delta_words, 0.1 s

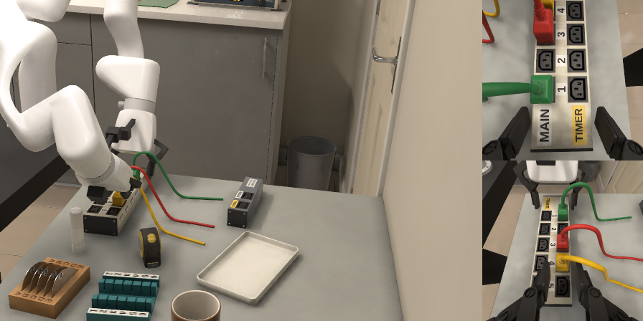R -239 615 1178, 8 70 71, 99 0 -12, 37. L -238 665 1366, -8 86 -50, -99 -1 14, 89. Camera 711, 2 41 91, 100 -5 0

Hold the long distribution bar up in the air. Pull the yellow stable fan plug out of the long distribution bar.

R right 2 down 16 away 16 tipaway 0 L left 1 down 15 near 9 tipright 1
